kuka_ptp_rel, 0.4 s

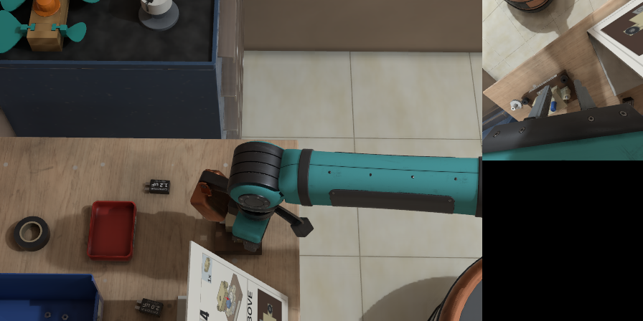R joints 11 5 95 0 79 11, 699 -123 74, 2 -1 -100, 38 92 0, 44. Camera 719 407 1363, 0 -46 -89, -100 3 -2

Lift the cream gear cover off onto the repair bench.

PTP_REL {A1 2.19, A2 -4.77, A3 5.54, A4 0.30, A5 -12.48, A6 -9.87}
GRIP(76.9)
